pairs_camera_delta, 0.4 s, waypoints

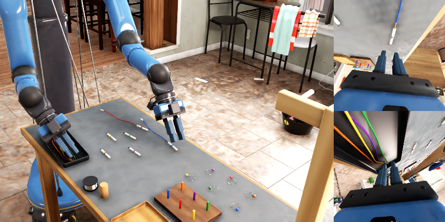R -304 134 1180, 61 80 -2, 76 -57 31, 12. L 35 89 1236, 28 96 -3, 84 -23 49, 22. Camera 719, 3 -88 -48

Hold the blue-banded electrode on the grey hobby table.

R: position x=+0 y=-8 z=-4 rotation rx=+0.1 ry=+0.0 rz=+0.0 grip=+8 | L: position x=+0 y=+7 z=+4
